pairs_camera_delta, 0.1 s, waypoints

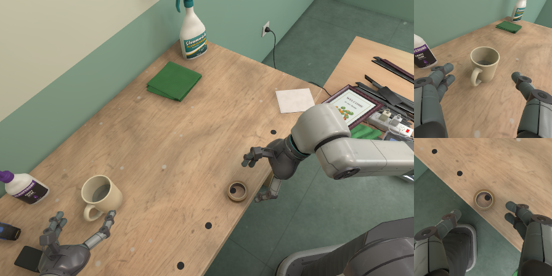R 121 107 677, -44 54 72, -15 -83 54, 80, tips 0 -49 146, 12 48 147, -12 48 147. L -288 190 626, -3 -50 87, 100 -10 -2, 104, tips 0 61 146, 12 -60 147, -12 -60 147. Camera 726, -7 -53 -84

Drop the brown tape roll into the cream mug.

R: position x=-4 y=+5 z=+6 rotation rx=-0.1 ry=-0.4 rz=+0.3 grip=+1 thumb thumb_x=+0 thumb_y=+0 thumb_z=+0 index index_x=+0 index_y=+0 index_z=+0 middle middle_x=+0 middle_y=+0 middle_z=+0 | L: position x=+0 y=-3 z=+10 grip=+1 thumb thumb_x=+0 thumb_y=+0 thumb_z=+1 index index_x=+0 index_y=+0 index_z=+0 middle middle_x=+0 middle_y=+0 middle_z=+0
